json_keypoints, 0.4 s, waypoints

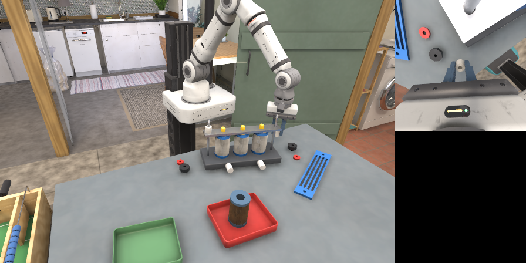R 560 119 63, 0 0 -100, -71 -71 0, 21. Camera 1187 -577 583, -76 40 -51, 46 89 0
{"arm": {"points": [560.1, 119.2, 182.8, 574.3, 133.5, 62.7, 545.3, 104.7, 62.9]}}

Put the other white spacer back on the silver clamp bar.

{"arm": {"points": [597.9, 66.5, 334.3, 601.7, 75.3, 214.2, 594.1, 56.7, 214.3]}}
